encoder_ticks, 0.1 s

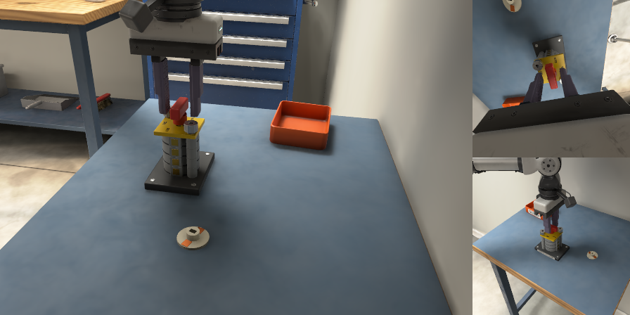R joints -19 97 89 99 84 90 33, 685 -269 112, 0 0 -100, -92 39 0, 34. Torso joints 614. Camera 627 -784 322, 23 84 -49, 97 -25 3
1837,3147,3066,3175,2999,3067,2420,34,614

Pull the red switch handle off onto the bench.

1835,3147,3065,3177,2999,3068,2425,0,614
